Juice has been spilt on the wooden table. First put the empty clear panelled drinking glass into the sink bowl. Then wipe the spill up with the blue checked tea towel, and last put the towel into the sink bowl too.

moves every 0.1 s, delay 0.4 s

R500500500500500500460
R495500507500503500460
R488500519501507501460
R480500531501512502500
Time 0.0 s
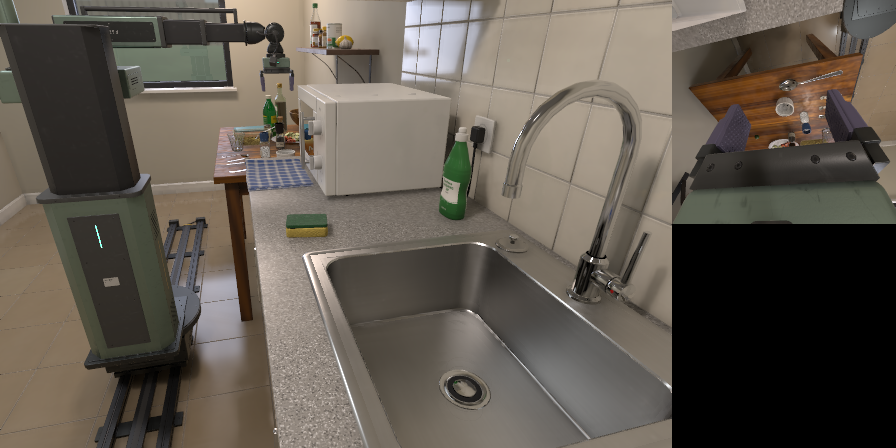C525 R446541636500600500403500477094e421492632

R475500540501516502500
R472500544502518502466
R470500546502518503500
R470500546502518503500
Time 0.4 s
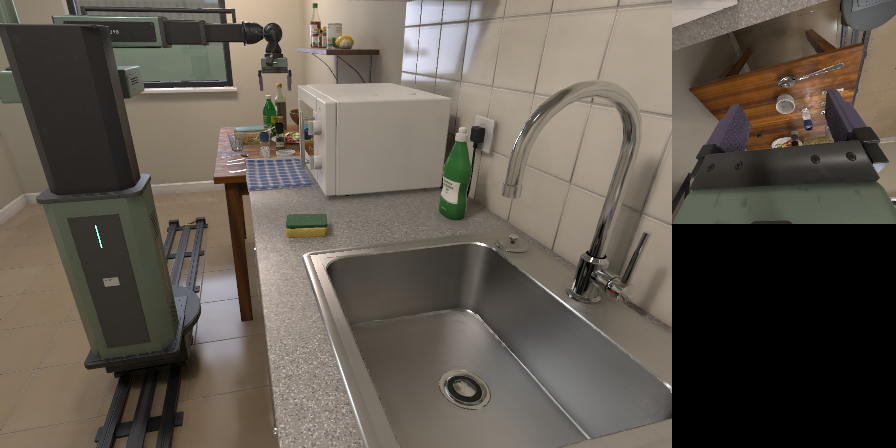C525 R441541644499600501401499488078e417492638

R471500546502519503500
R471500546502519502500
R471500546502518502500
R471499546502518503500
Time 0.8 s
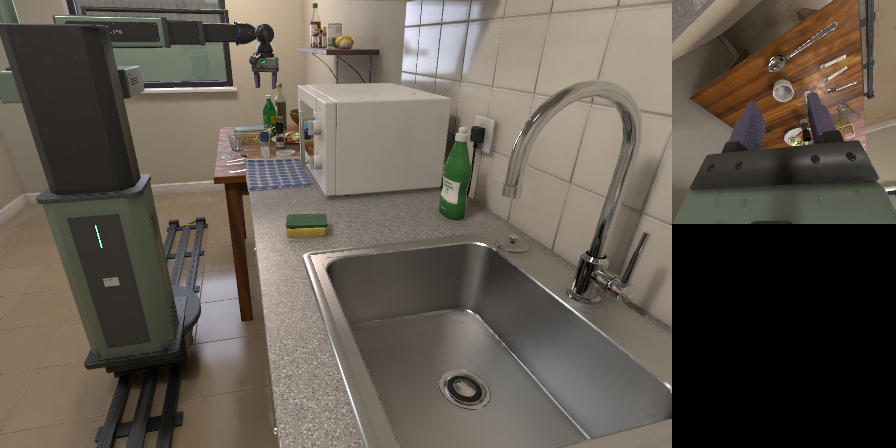C525 R428541663496600503401495515044e407492653

R471499546502518503500
R471499546502519503500
R471499546503519503500
R471499546503518502500
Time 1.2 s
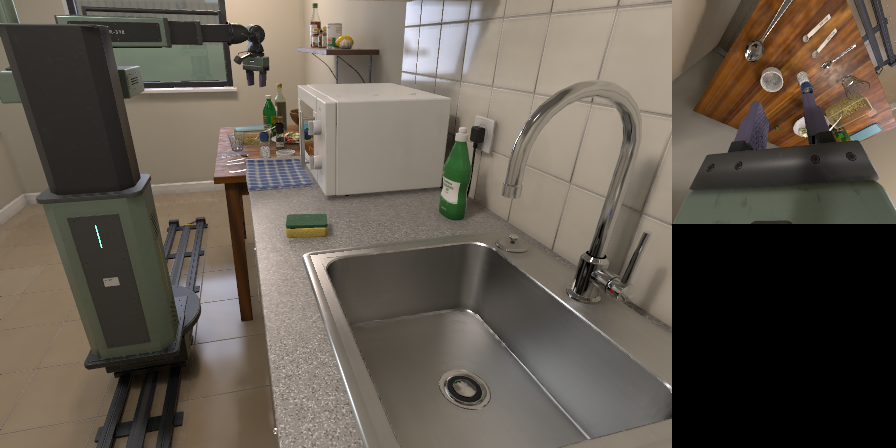C525 R415540683494600507410492542044e396492668

R471499546502518502500
R471499547502518503500
R472499547502518503500
R472499546502519503500
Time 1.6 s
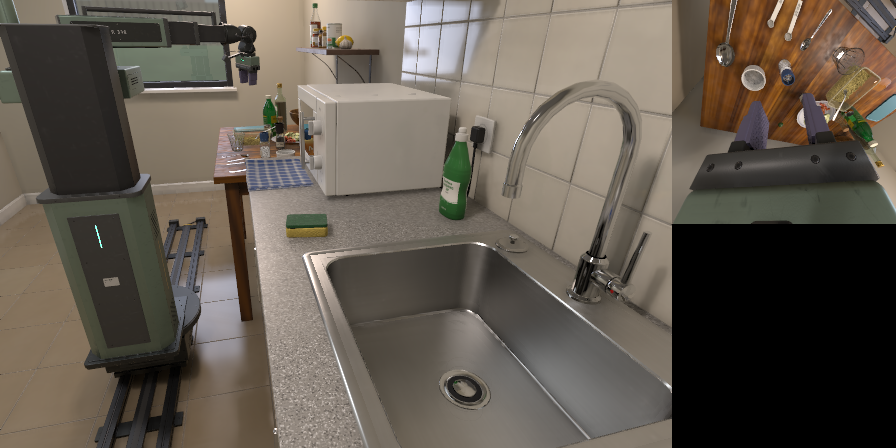C525 R402540703493599511425488565044e386492682

R471499546502519502500
R471499546502518502500
R472499546502518503500
R476499540502516503500
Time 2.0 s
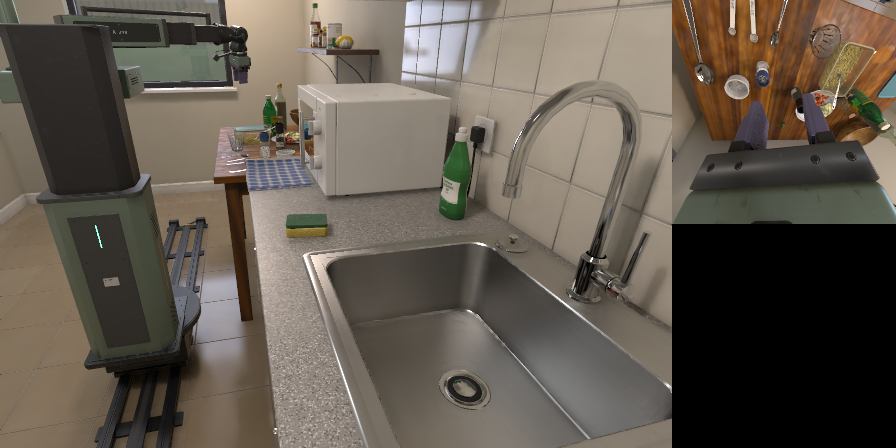C525 R390540724493599515447484583044e376492698

R481499531502512502500
R489499519502507501500
R496500508501503500500
hold
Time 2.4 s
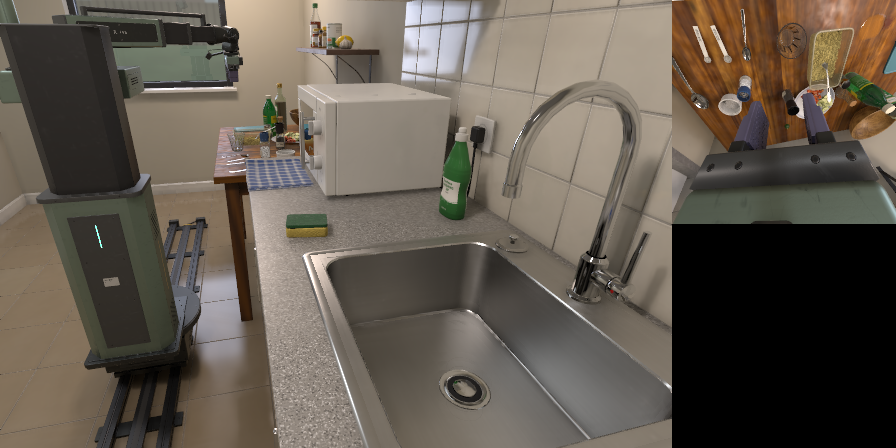C525 R378540743495598518471481594044e366492713

R500500500
hold
R500501500
R500505500e501505500
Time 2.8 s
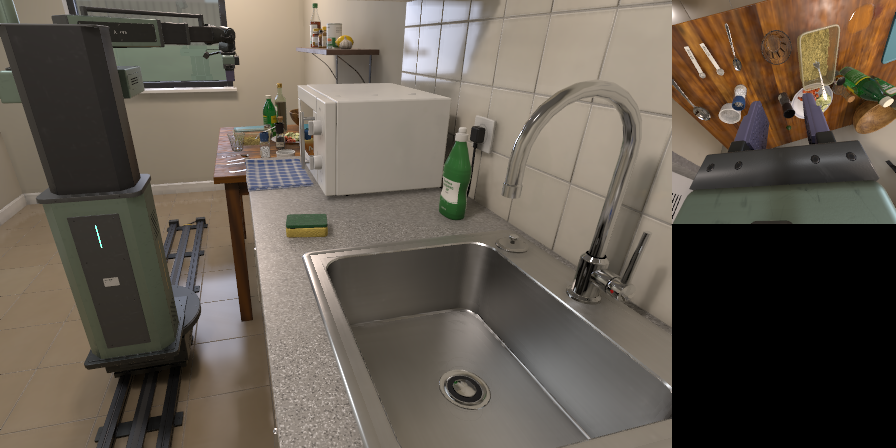C525 R374540748496598520478480595044e363492717

R500510500e501510500
R500515500e501515500
R500519500e501519500
R500523500e501521501
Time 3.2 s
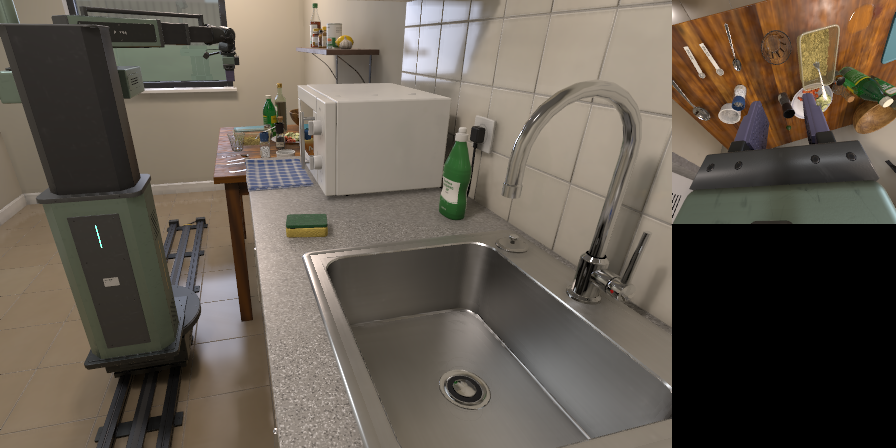C525 R374540748495598520478479595044e363493717

R500527500e500522502
R500528500e500522502
R500528500e501522501
R500529500e501522501
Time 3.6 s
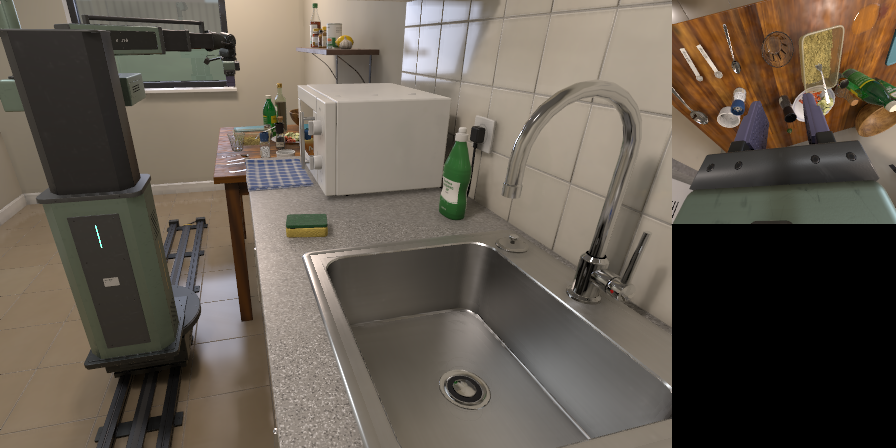C525 R374548748496598520478479595044e363501717

R500528500e501522501
R500528500e501522500
R500527500e501522500
R500527500e501522500
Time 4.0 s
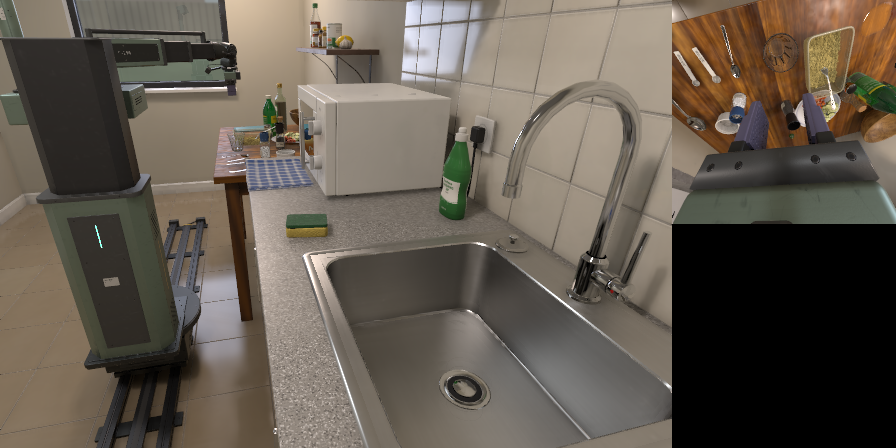C525 R374558748496598519478480595044e363511717

R500529500e501522501
R500529500e501522501
R500528500e501522500
R500528500e501522500
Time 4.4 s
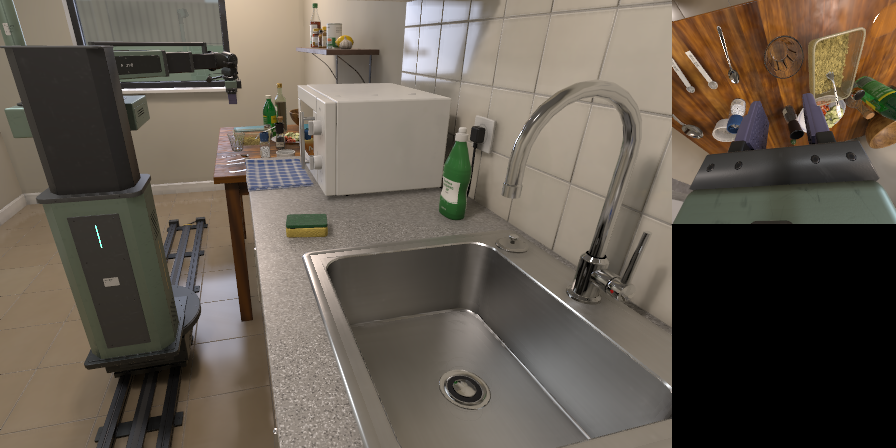C525 R374568748496598520478480595044e363521717

R500528500e501522500
R500528500e501522500
R500528500e501522500
R500528500e501522500
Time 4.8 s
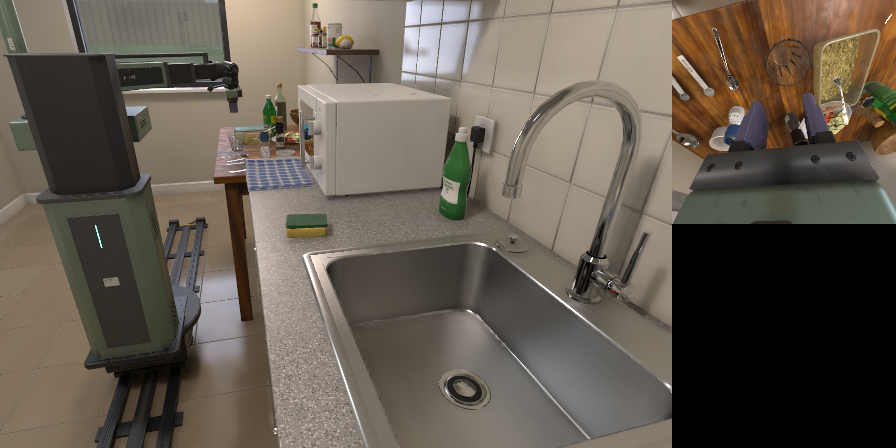C525 R374578748496598519478480595044e363531717

R500528500e501522500
R500528500e501522500
R500526500e501522500
R500522500e501522499
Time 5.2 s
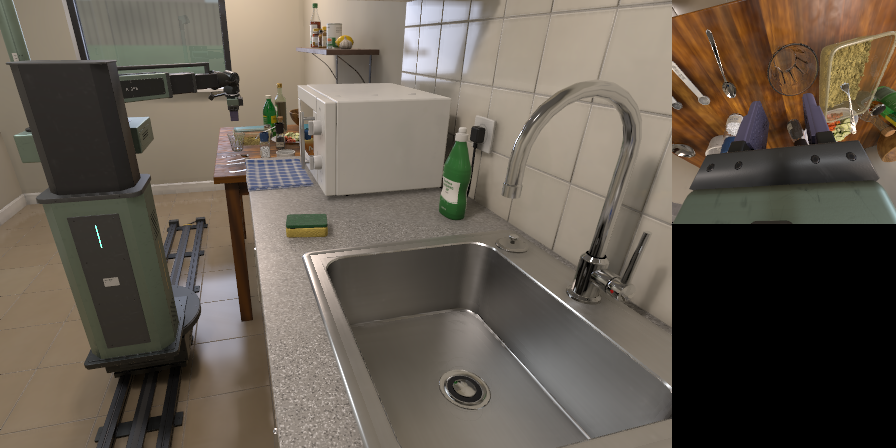C525 R374588748496598519478480595044e363541717

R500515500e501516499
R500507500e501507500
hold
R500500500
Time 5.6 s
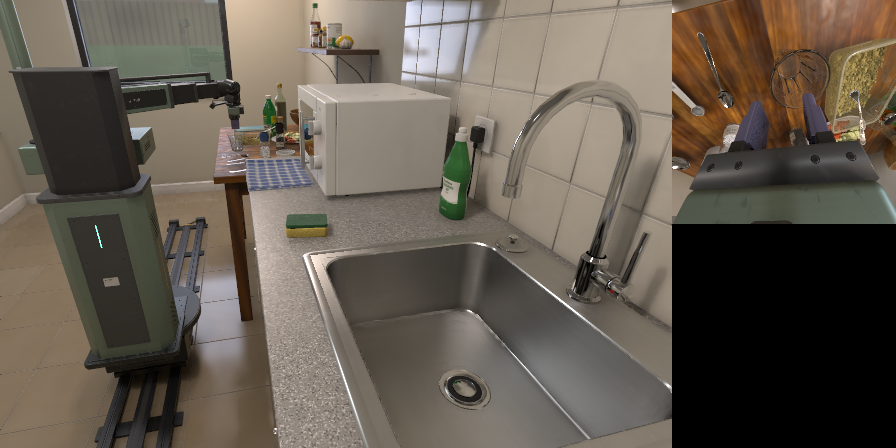C525 R374598748496598520478479595044e363551717

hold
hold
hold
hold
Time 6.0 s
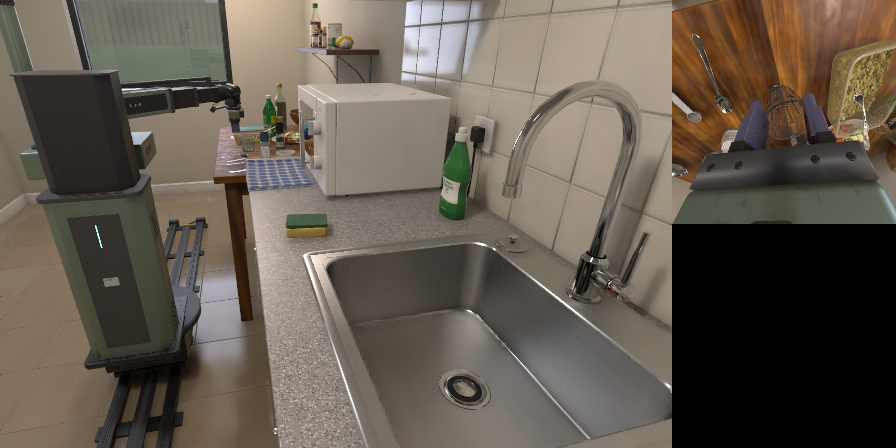C525 R375600748495598520478479595044e363552717

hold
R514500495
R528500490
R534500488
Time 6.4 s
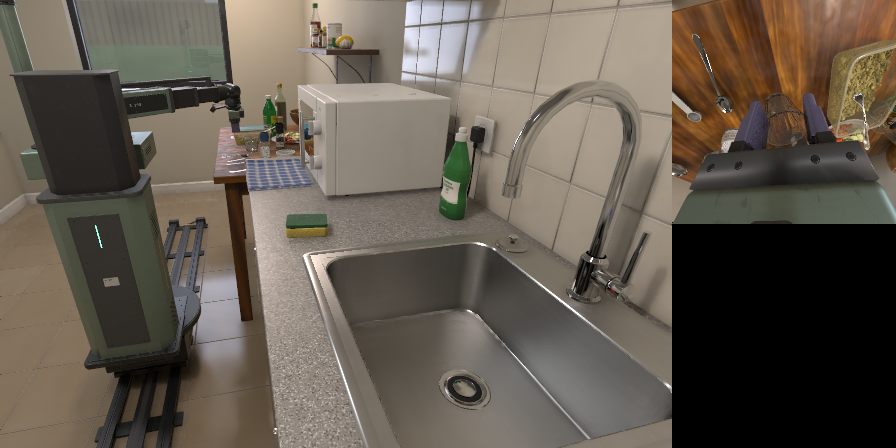C525 R374600748495598520478479595044e363552717

R530500488
R519500492
hold
hold
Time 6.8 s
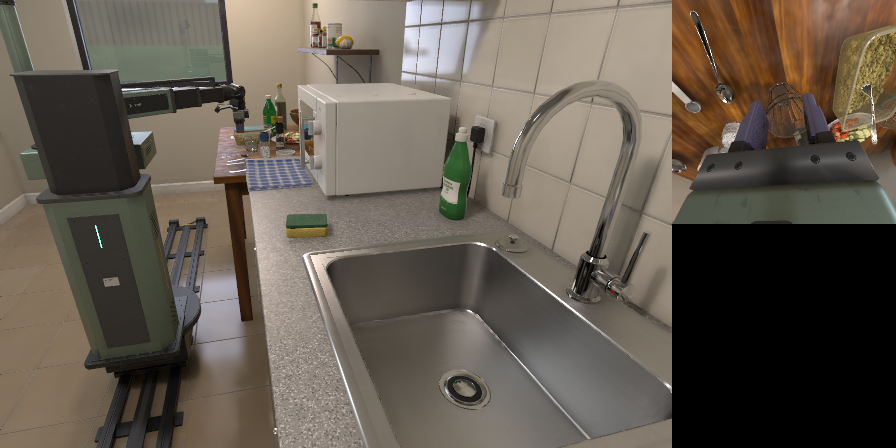C525 R384600744495598520478479595044e371552714

hold
R500500500500504500500
R501500500500508500500
R502500499500511500500
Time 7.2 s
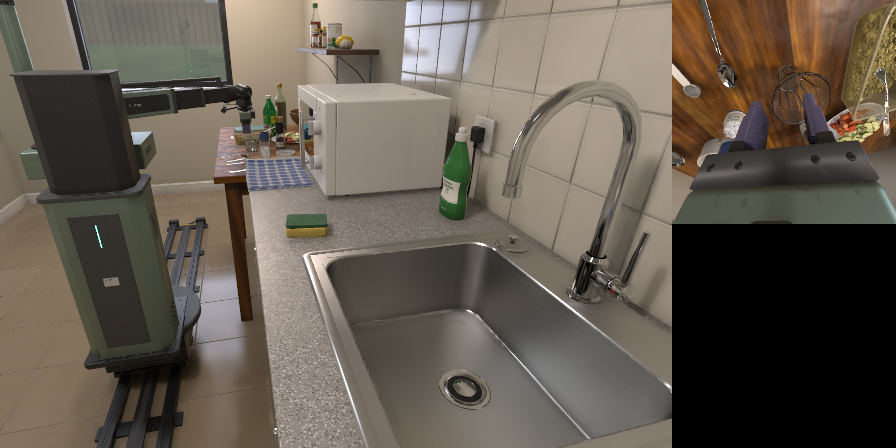C525 R389600742495598520478479595044e376552713

R503500498500513500500
R503500498500514500500
R502500498500514500500
R502500499500512500500
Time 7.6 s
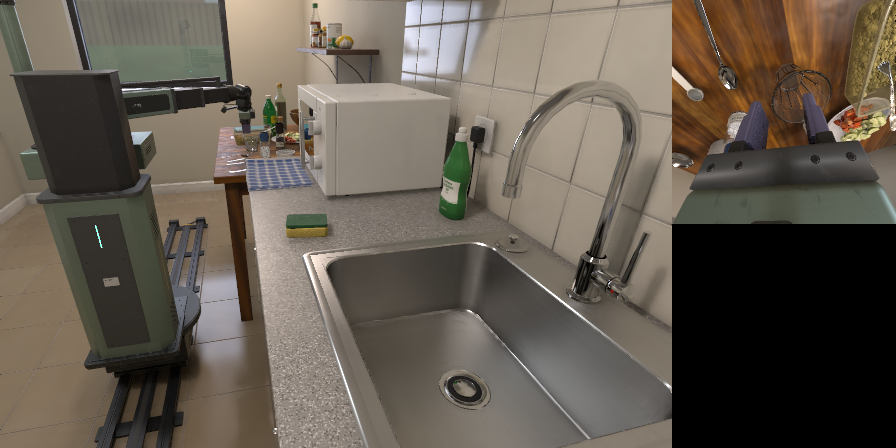C525 R389600742497598521488479597044e375552712

R501500499500508500500
R501500499500504500500
R500500500
hold
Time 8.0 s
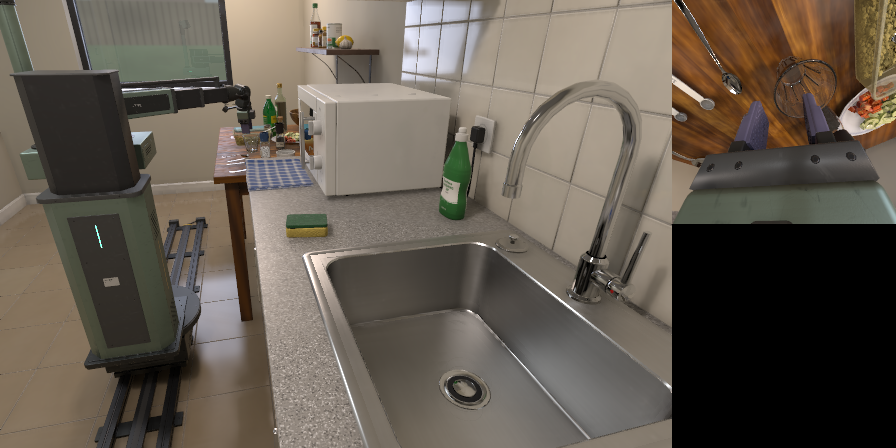C525 R391600741502598521508479598044e374552711

hold
R500501500
R500506500e500506500
R500513500e500513500
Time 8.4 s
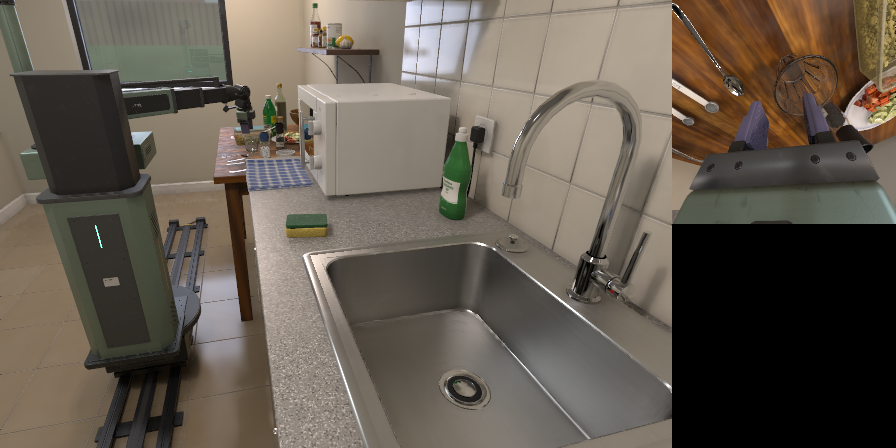C525 R391600741502598521511479597044e374552711

R500520500e500519500
R500524500e500522500
R500522500e500522500
R500515500e500515500
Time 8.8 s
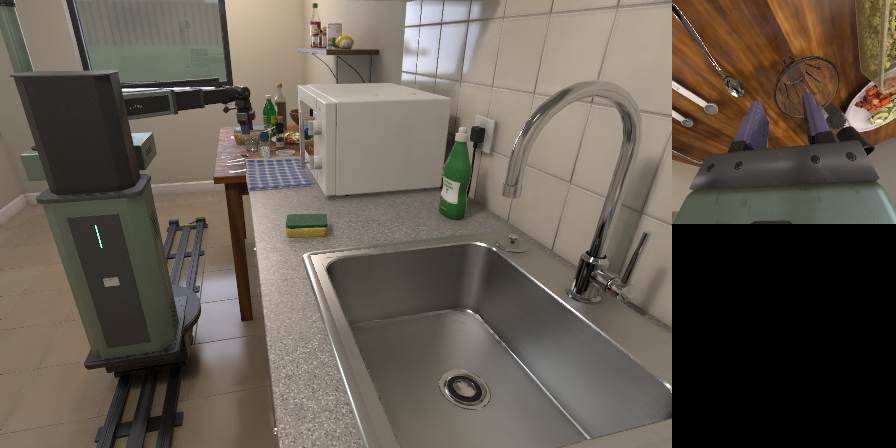C525 R391603741502598521511479597044e374555711

hold
hold
R500499500500500500460
R500500500500500500460
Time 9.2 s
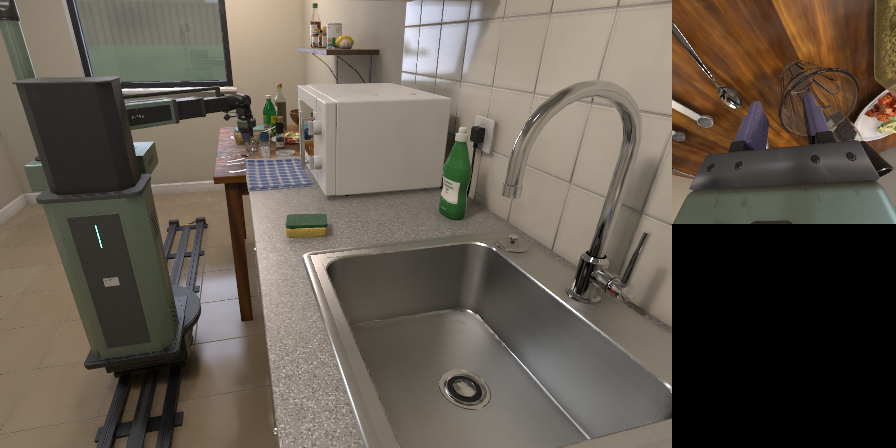C525 R391612741502598521511479597044e374564711

R500500500500500500460
hold
R500500500500500500460
hold
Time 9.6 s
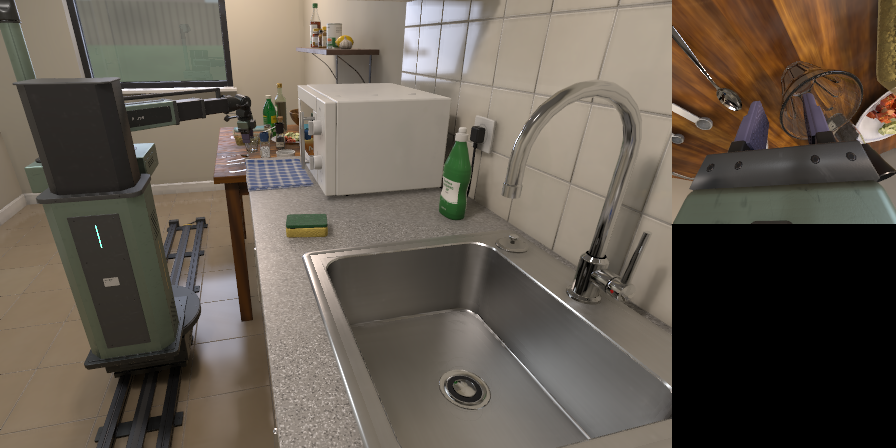C525 R391611741502598521511479597044e374564711

hold
hold
hold
hold
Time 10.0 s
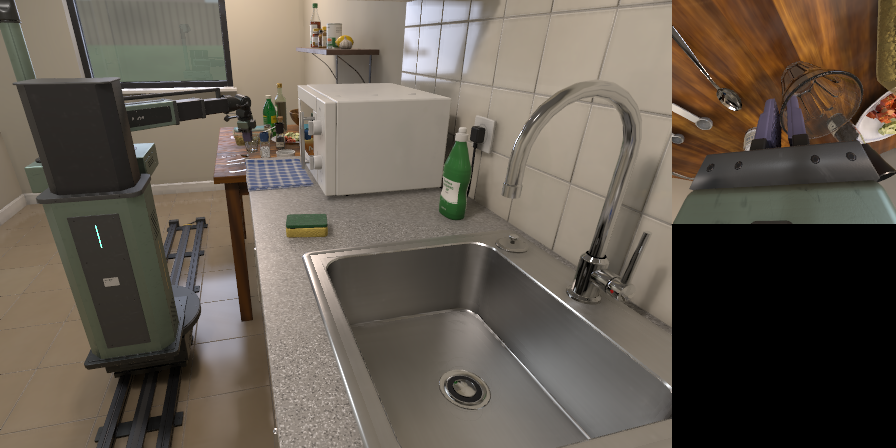C525 R391611741502598521511479597008e374564711

hold
R500497500e500496500
R500490500e500490501
R500483500e500483500
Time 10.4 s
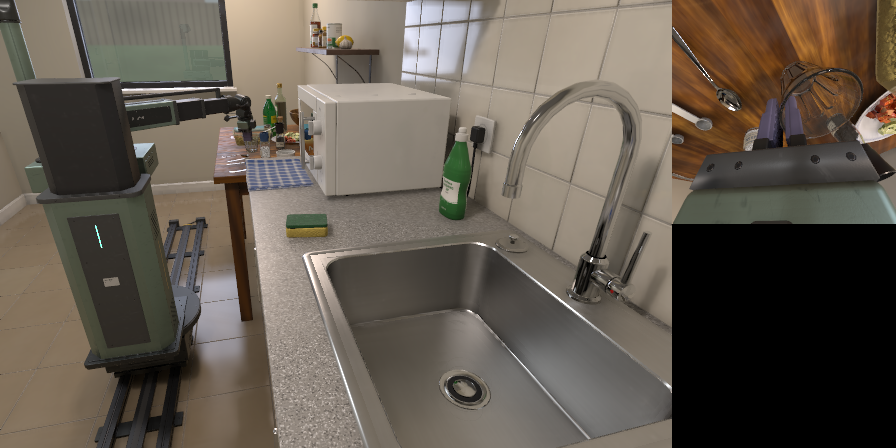C525 R391611741502598521511479597008e374564711

R500477499e500480499
R500473499e500478498
R500470500e500478497
R500472500e500478499
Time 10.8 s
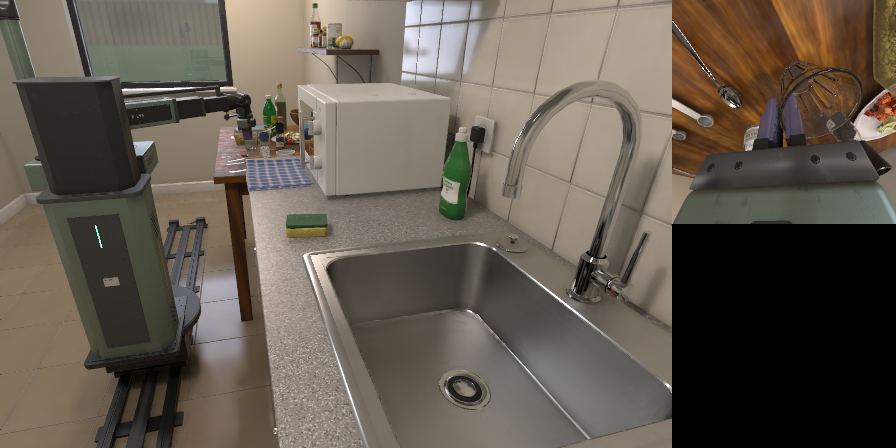C525 R391608741502598520511480597008e374560711

R500471500e500478499
R500472500e500478500
R500471500e500478499
R500472500e500478500
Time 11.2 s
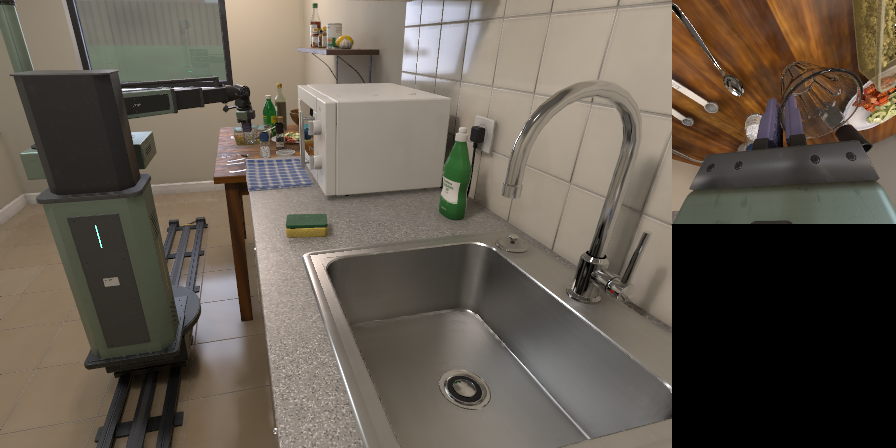C525 R391597741502598521511479597008e374550711

R500471500e500478500
R500471500e500478500
R500471500e500478499
R500472500e500478500
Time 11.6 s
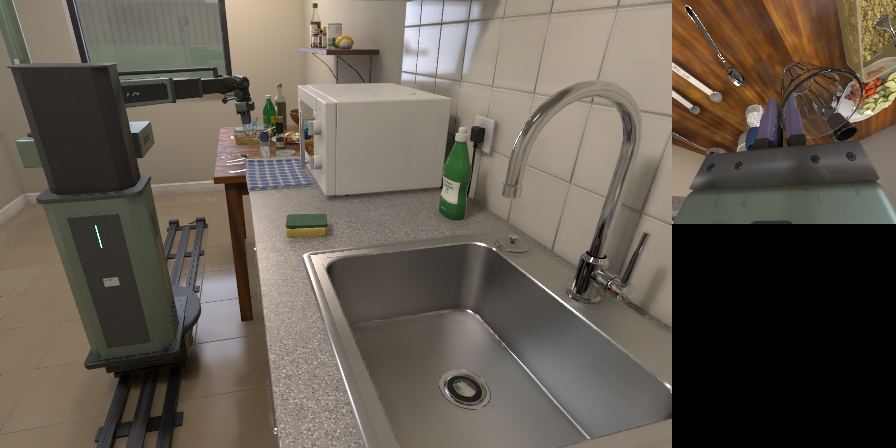C525 R391587741502598521511478597008e374540711

R500472500e500478500
R500474500e500478500
R500480500e500480501
R500488500e500488501
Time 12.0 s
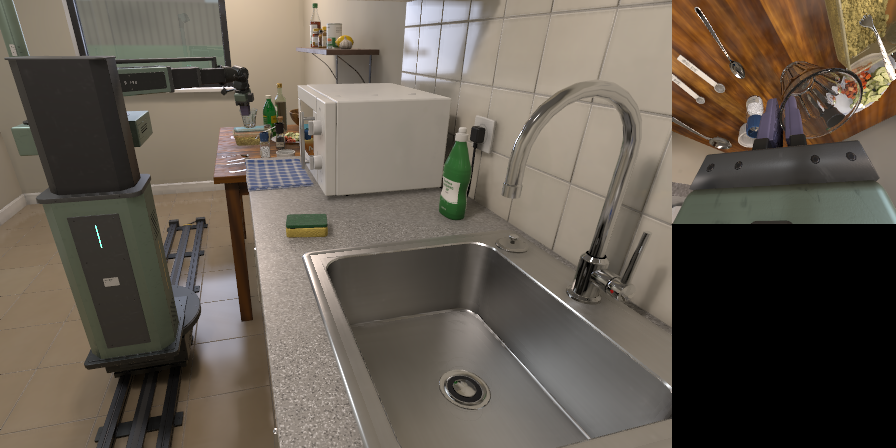C525 R391577741502598521511478597008e374530711

R500496500
hold
hold
hold
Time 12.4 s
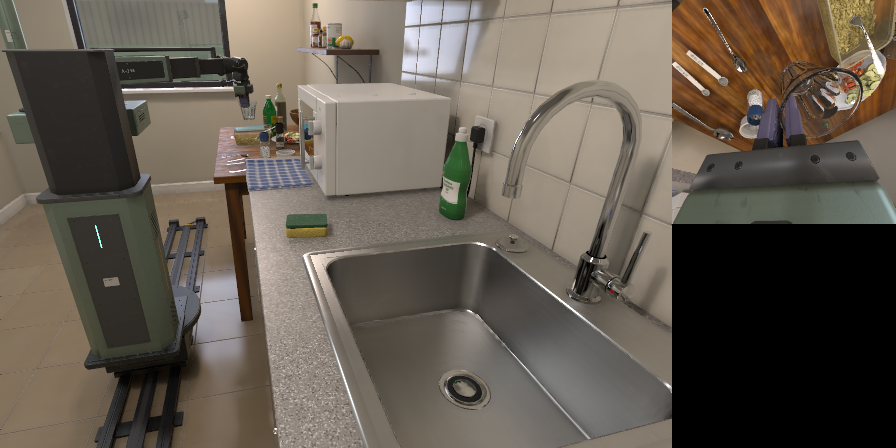C525 R391569741502598520511479597008e374522711

hold
B498500500
B494500500
B488500500
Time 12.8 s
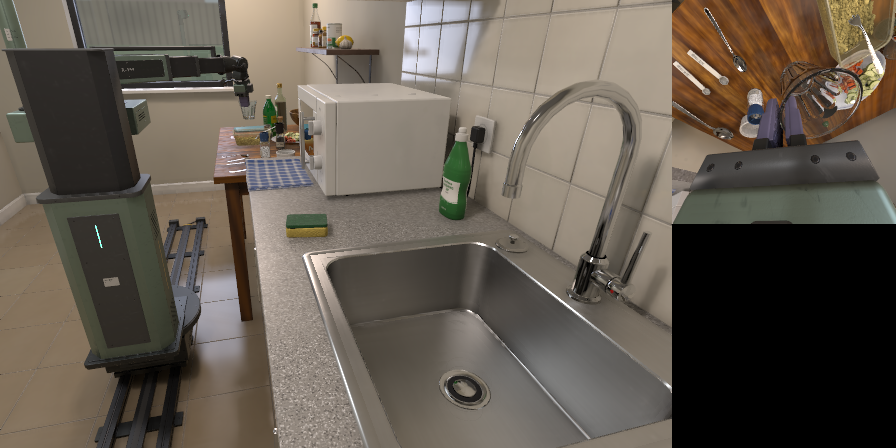C525 R391569741502598520511479597008e374522711

B483500500
B478500500
B473500500
B467500500
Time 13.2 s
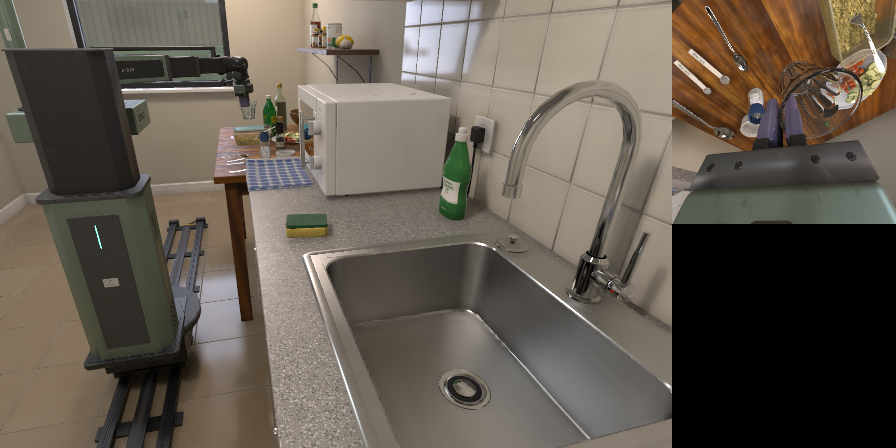C525 R391570739502598520511480597008e375522709

B463500500
B459499500
B455499500
B450500500
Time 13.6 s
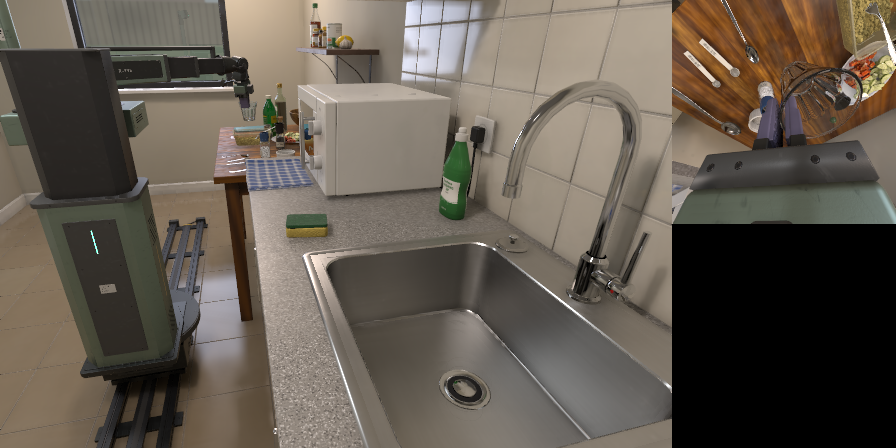C525 R394570727502598520511480597008e377522698

B446500500
B443500500
B440500500
B437499500
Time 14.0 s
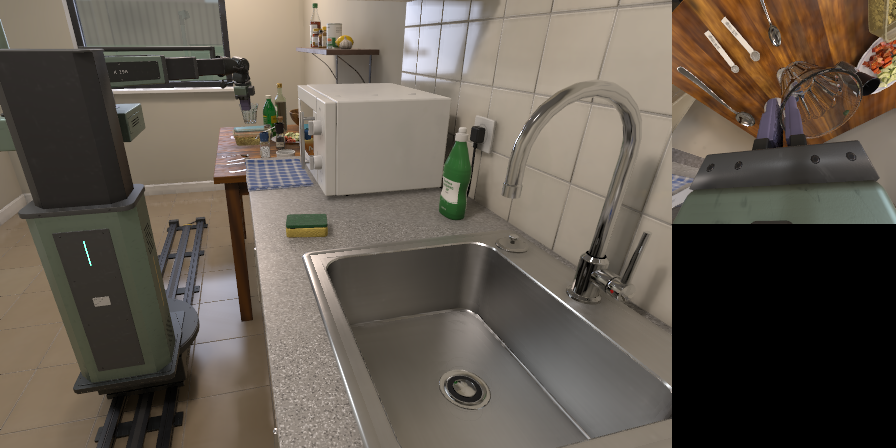C525 R399569708502598520511480597008e382522678

B434499501
B432500501
B430500500
B429500500
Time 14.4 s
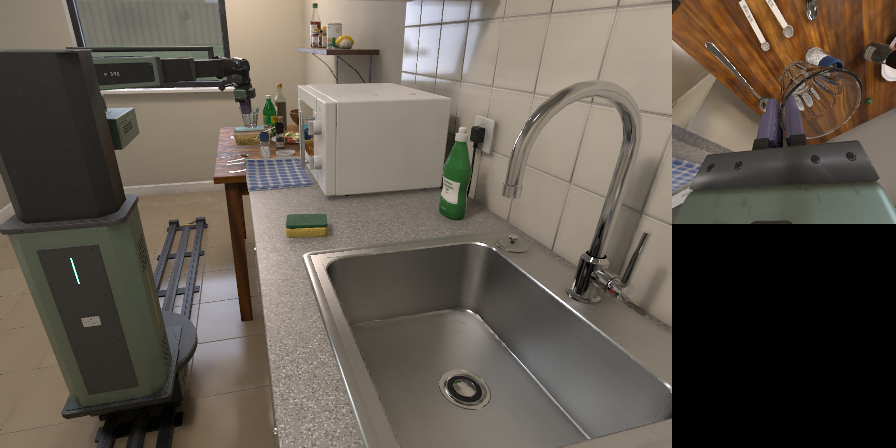C525 R405569683502598520511480597008e388522653

B428500500
B427499500
B426499500
B426500500
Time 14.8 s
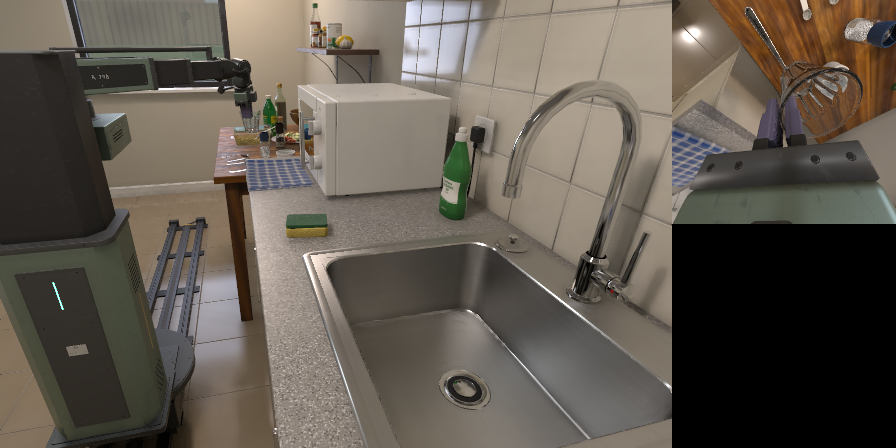C525 R412569653502598520511479597008e395522623

B426500500
B427500500
B429500500
B431500500
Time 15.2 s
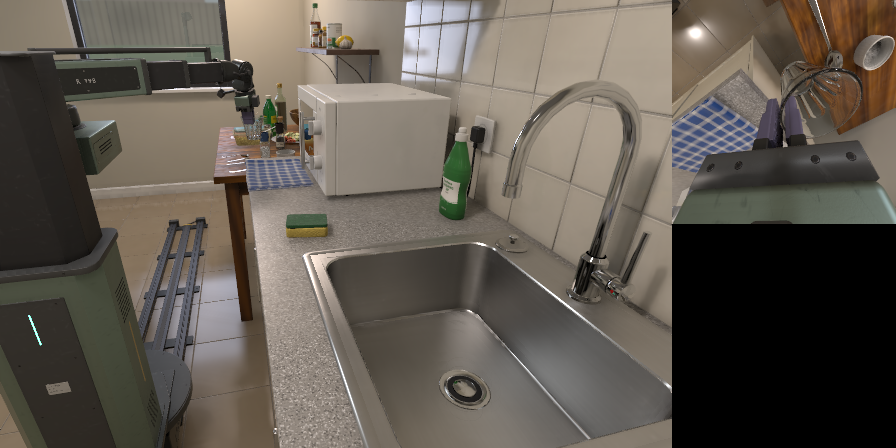C525 R419569621502598520511479597008e403522592

B432500500
B434499500
B436499500
B439500500
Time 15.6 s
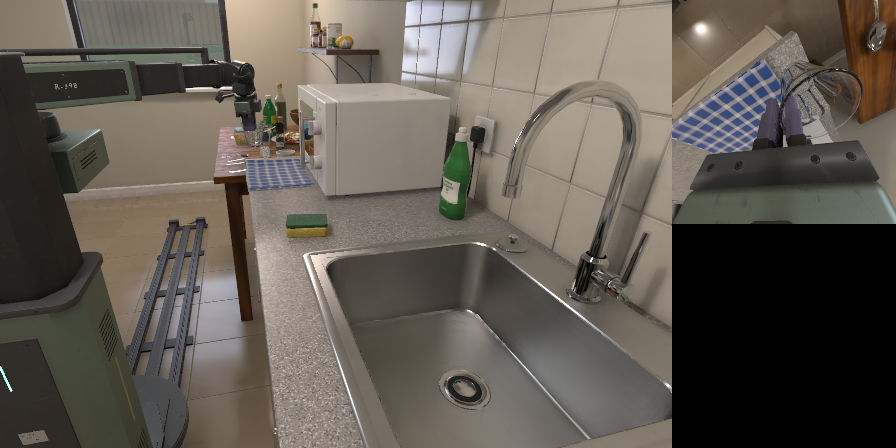C525 R427569591502598520511479597008e410522561

B443500501
B447500501
B451500500
B454500500
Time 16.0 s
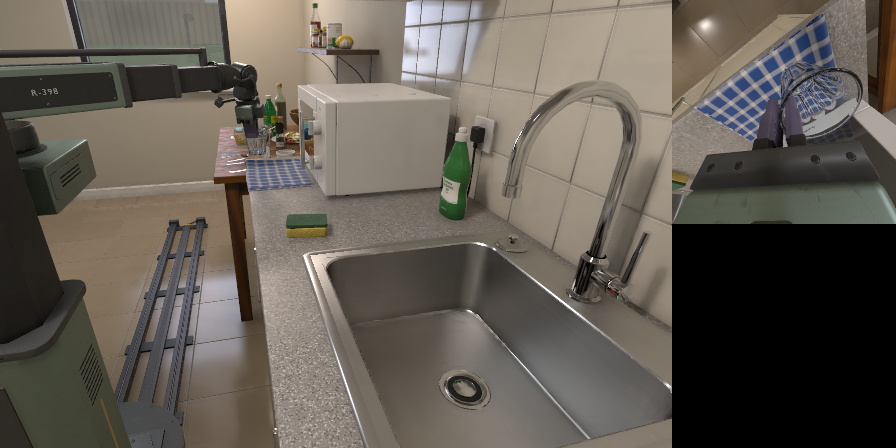C525 R433569563502598520511479597008e417522533

B458500500
B463500500
B468500500
B473500500
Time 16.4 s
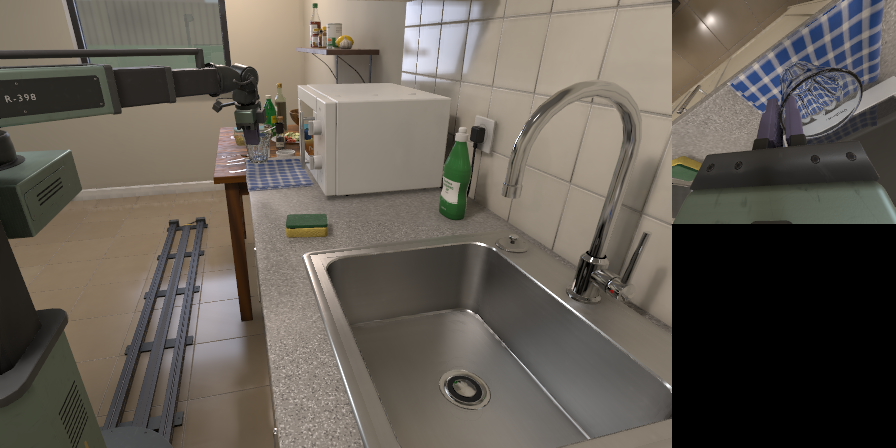C525 R438569542502598520511479597008e422522512

B478500500
B482500500
B487500500
B493500500
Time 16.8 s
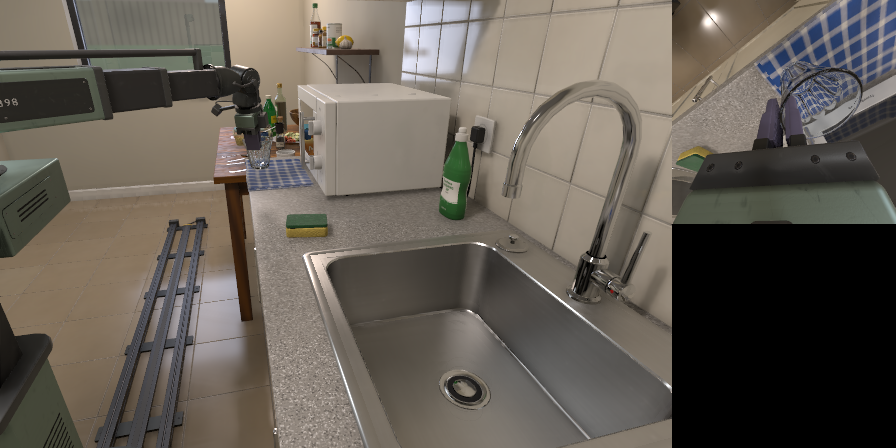C525 R442569527502598520511479597008e425522498

hold
hold
hold
hold
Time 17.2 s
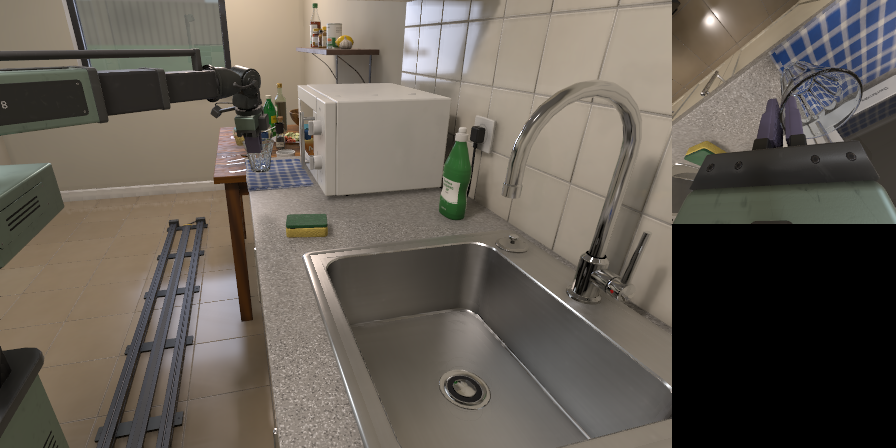C525 R443569521502598521511479597008e426522492

R506499488
R513499474500499500500
R518500462500498500500
R522500455500497500500
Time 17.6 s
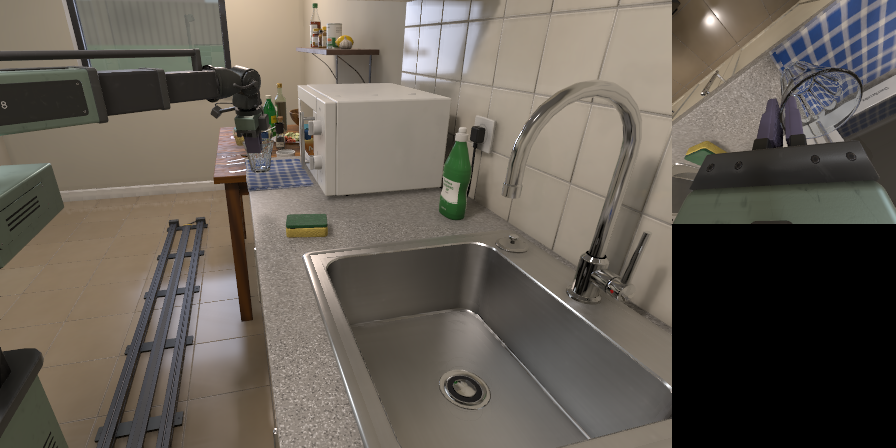C525 R443569522502598520511479597008e426522492

R523500452500497500500
R524500452500498500500
R524500453500498499500
R525500453500497499500
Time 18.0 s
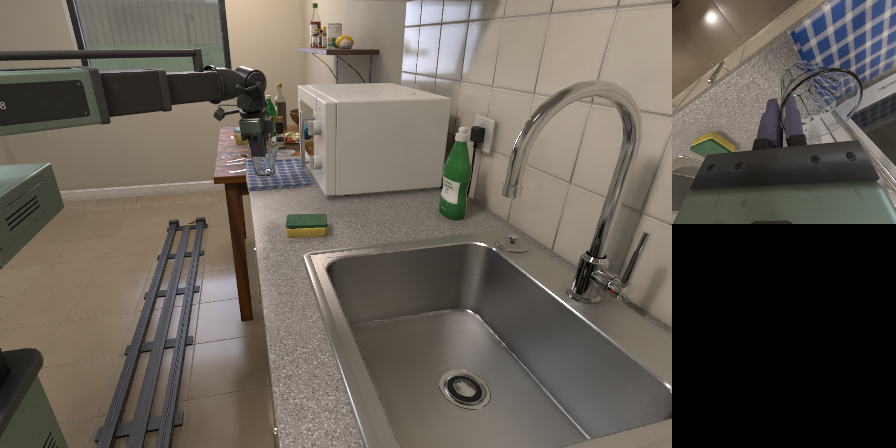C525 R451569507501598521508479598008e432522479

R525500452500497500500
R526500453500498500500
R526500453500498500500
R526500453499497500500
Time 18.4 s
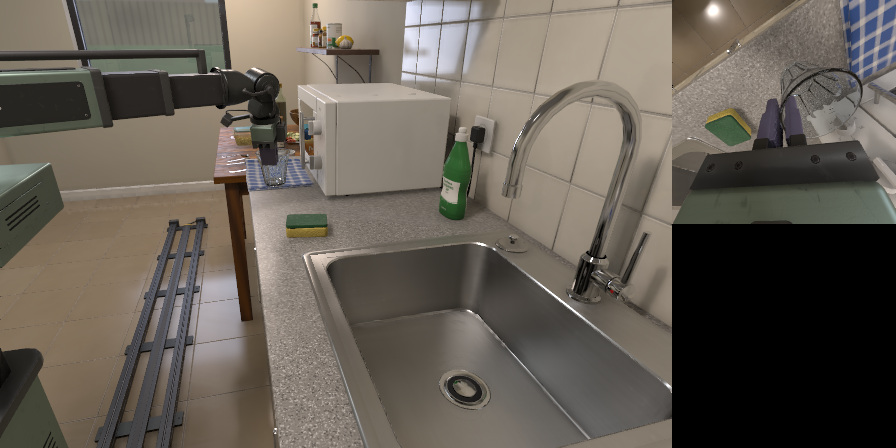C525 R461569486501598521504479598008e441522461

R527500454499497500500
R527500454500498499500
R528500454500498499500
R528500454500497500500
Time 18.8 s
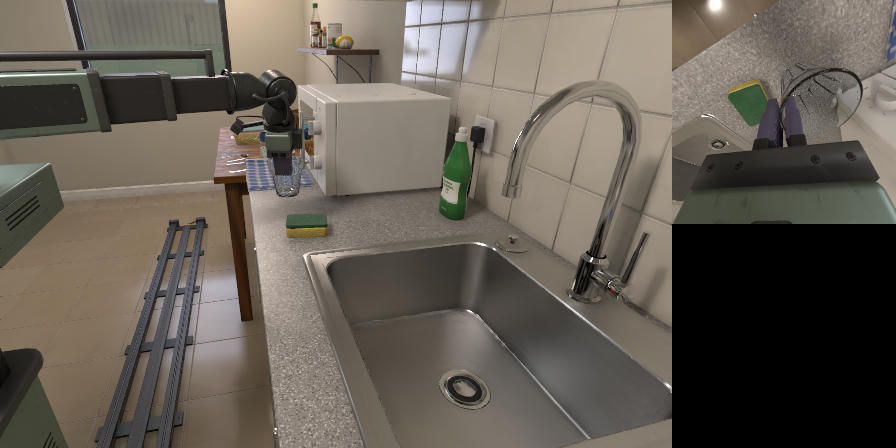C525 R472569465499598521500479598008e450522443

R528501454499497500500
R528500454499498500500
R528500454500498500500
R529500455500498500500
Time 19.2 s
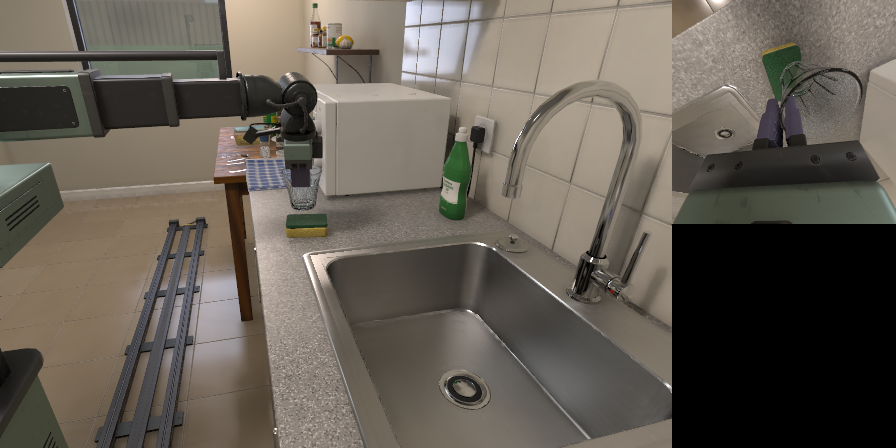C525 R484569445499598521496479598008e461522427

R529500455500497499500
R529500455500497499500
R529500454499498500500
R529500454499498500500
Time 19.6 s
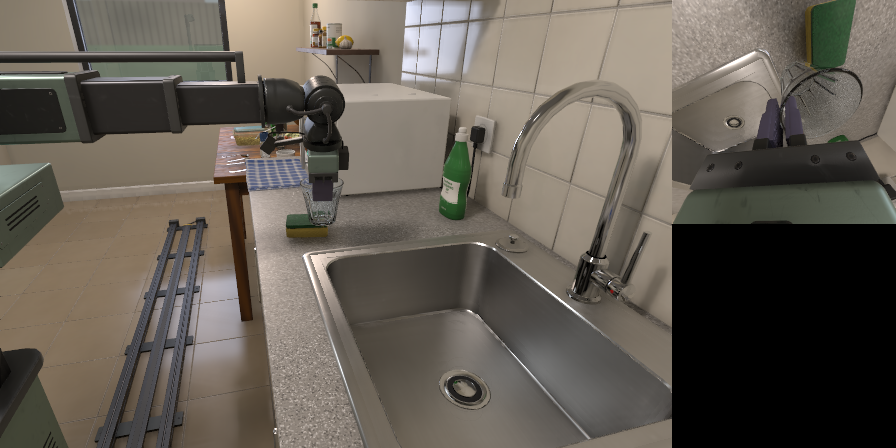C525 R497569425498598521493479597008e473522410

R528500455500497500500
R528500455500497500500
R529500455500498500500
R528500455500498500500
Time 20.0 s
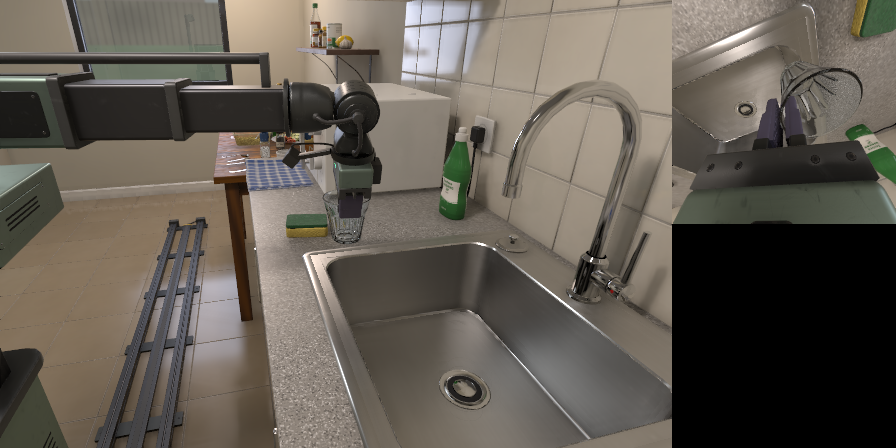C525 R509569405498598520489479597008e485522394

R528500455500497500500
R528500455
R528500455500498499500
R528500454500497499500
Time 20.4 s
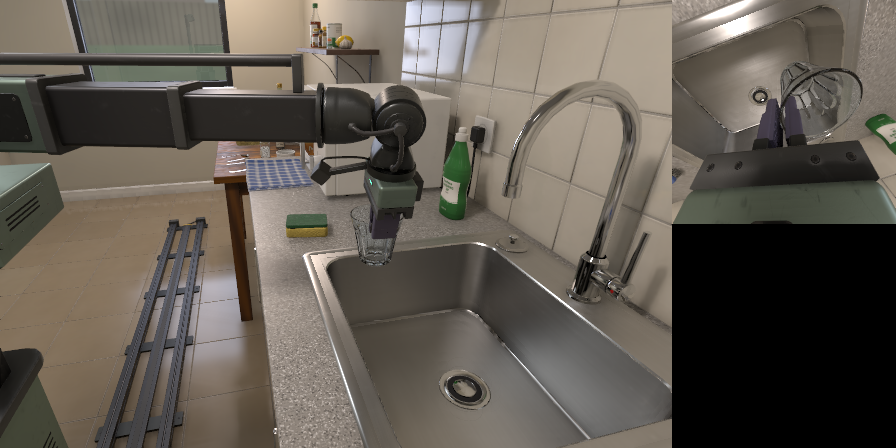C525 R522569385496598521485479597008e498522377

R528500455500497500500
R527500457500498500500
R522500465500498500500
R516500475
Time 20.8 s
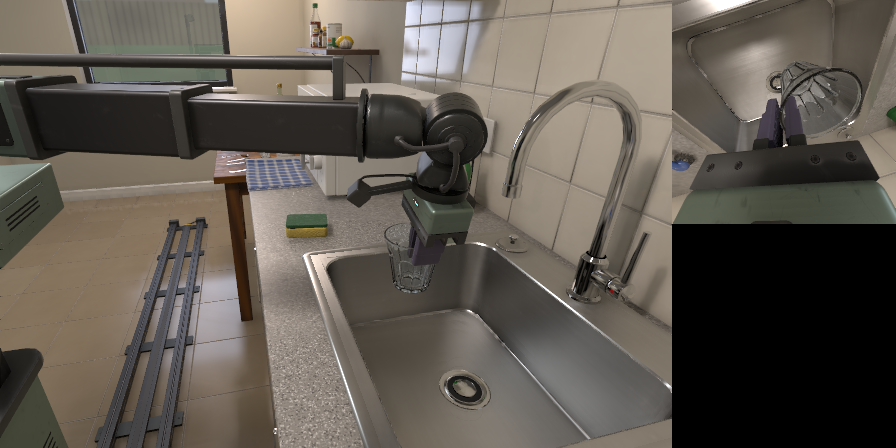C525 R534569365496598521481479596008e511522359

R508500487
hold
hold
hold
